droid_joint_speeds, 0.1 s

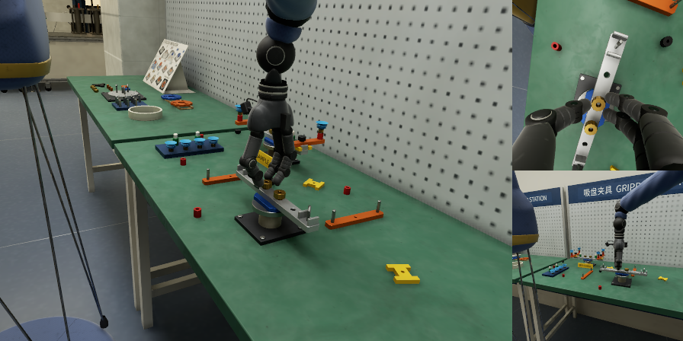R joints 91 64 -112 123 -72 -12 134, 563 -384 114, 0 0 -100, 97 24 0, 21, tips 0 -23 176, 15 22 178, -15 20 177. Torso joints 836. Base. Camera 152 -1046 446, 46 80 -38, 88 -48 6

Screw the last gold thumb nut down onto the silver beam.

[0.04, -0.01, -0.07, 0.01, 0.03, -0.03, -1.82, 0.84, 0.000, 0.000, 0.000, 0.000, 0.012, 0.001, 0.000, 0.000, 0.000, 0.013, 0.000, 0.000, 0.00]
